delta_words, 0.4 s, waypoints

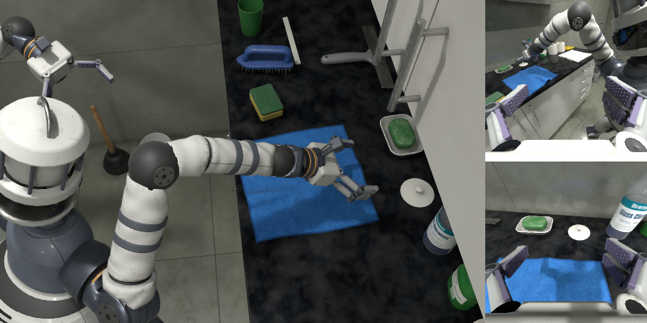R 241 971 599, 85 49 21, 23 2 -97, 120. L -356 823 693, 72 25 -64, -67 3 -74, 120. Camera 1972, -3 84 54, 100 3 0

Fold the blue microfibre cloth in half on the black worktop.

R right 8 down 12 away 11 tipnear 2 cw 2 tipleft 1 L right 0
